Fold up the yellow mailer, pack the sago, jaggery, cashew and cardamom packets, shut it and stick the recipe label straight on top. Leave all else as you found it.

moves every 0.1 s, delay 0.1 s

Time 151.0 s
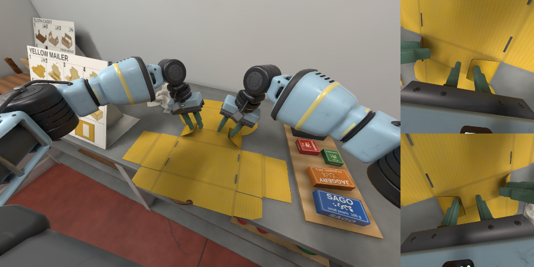C545 R521593345470595509408469524041e580547276 L497595355534594490410535526029e418547313

R495483477506478493500 L495477493504511496500
R493493477508471493508 L498490493507518494497
R491500475508469492500 L500499491509522493500
R489501472508468492509 L500500490509522493497e489504497
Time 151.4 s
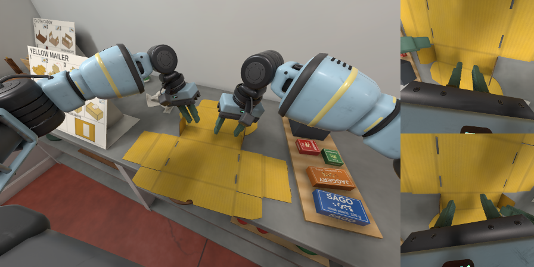C545 R519586335477597509403479488057e584541275 L495587352539592491420538546023e412544312

R489501471508468493500 L500502490509522493500e490504497
R490501471508469493508 L501503489509522493497
R489502471508469492500e506493497 L501504488509522493500
R488502472508469492508e502493499 L502504488509522493497
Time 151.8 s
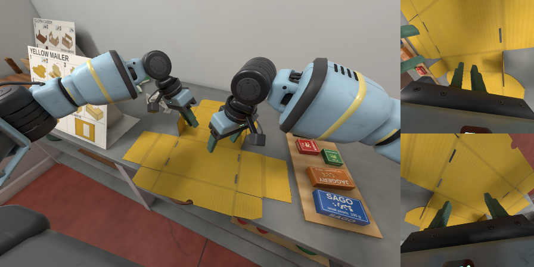C545 R514586323484598513418494443074e588540274 L496587347545589490444537574017e407547310

R488502473508469493500e502495499 L502505489509522493500
R489502474508469493508e501494499 L504507488509522493500
R489504476508470493500 L506510485508522494500
R487507476508472493506 L508514482507523495500
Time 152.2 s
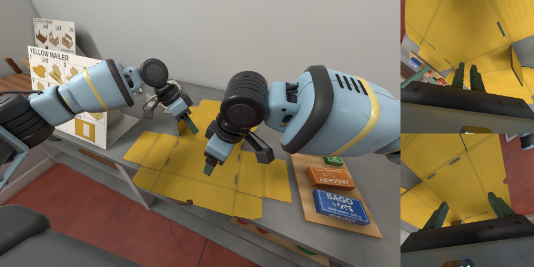C545 R509587311487597519453511412090e589537273 L497590342551585486475530592014e404551309

R480517471507483495500 L511518481507523496500
R473524467506494497504 L514519481507523497500
R473527469505500498500 L514520481507524497500
R478522477504501499500 L513519483506522497500
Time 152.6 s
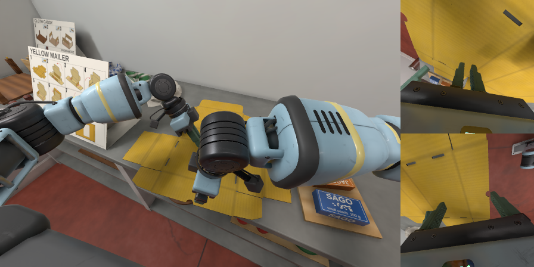C545 R500595298490596526474523406100e584539275 L502598334549584477510520597014e406556309

R488513487502500500500 L508513489503514498500
R496505496 L503504496501505499500
R500500500500500500500
R500500500
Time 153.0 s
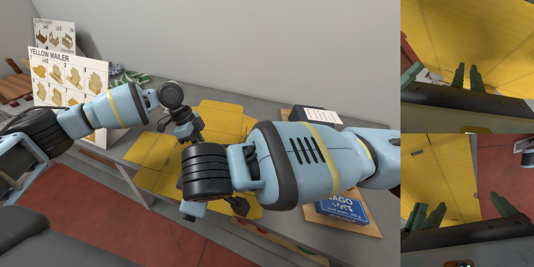C545 R495600294490595529474526407100e578542277 L505602330547584472528516595014e410560309

hold
hold
R502511505 L501508503500500500486
R503522510e501509500 L501515505e502503500
R503524510 L501517503
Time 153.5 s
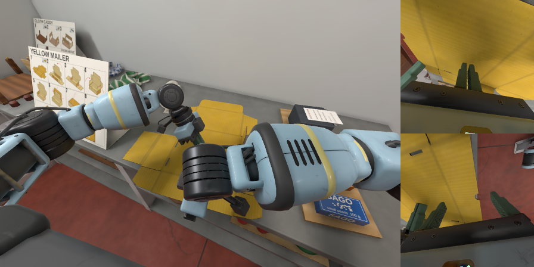C545 R496602295490595529474526407100e578543277 L505603330547584473527516595005e410561309

R502517509 L500512502
R503509510 L500508500
R504501513
R503493510
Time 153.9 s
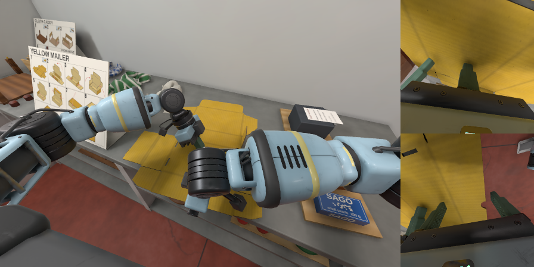C545 R497609300490595529474526407100e579546277 L505607331548583473528515595000e411561309

R502485506500500500496
R502480505501500500500 L500507501
R503477511503500499487 L500507502
R504474516505501499500 L501507504
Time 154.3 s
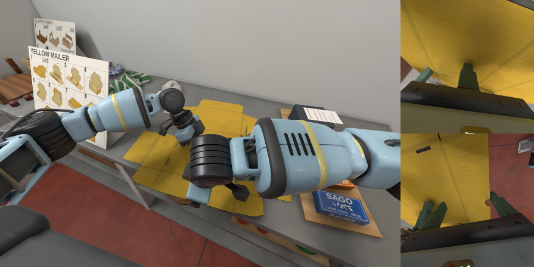C545 R498604302490595529474526407097e580543277 L505607332548583473527515595000e411561309

R506473523507501498481 L501507504
R507476526509500497500e501482499 L502507505
R509482529511501497479e500484499 L503507506
R509489530512501497500e500489499 L503507507
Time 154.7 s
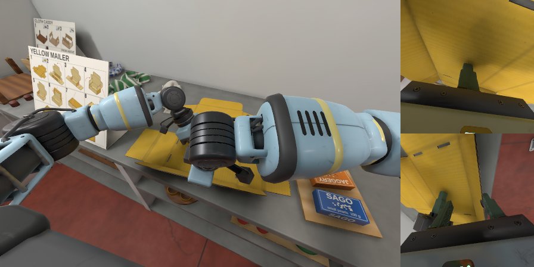C545 R500593308493593537475534409067e580537277 L506607334548583473527515595000e412561310

R509495530511500497483e502495499 L502507507
R508503528510500497500 L502508506
R507509524509500498487 L501508504
R506514518506500498500 L501509504
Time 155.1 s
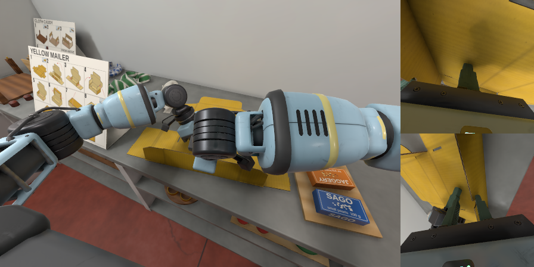C545 R503591320497586551477549416030e580534277 L507607337548583472528516595000e415561311

R505516515503501499490 L501511503
R503519511 L501511502
R503519508
R503519507
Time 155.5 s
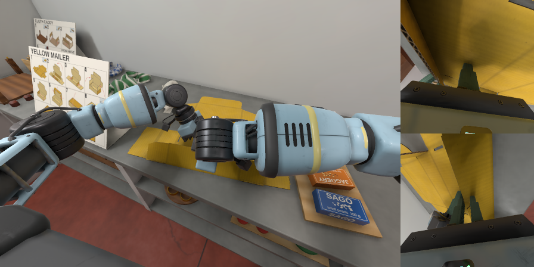C545 R505597326498583555477553419014e580538277 L507607337548583472528516595000e415562311

R503520506
R503523505e500508500
R503525505498500500500
R503527505
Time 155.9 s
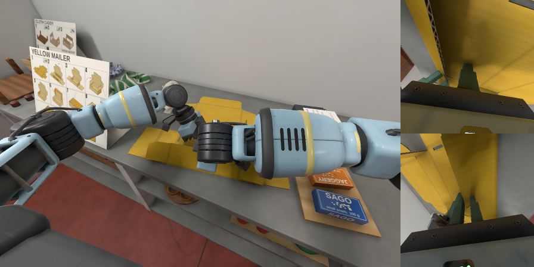C545 R505599328498582557477555420014e580540278 L507607338548583473528515595000e415562311

R503528504
R503527504
hold
hold
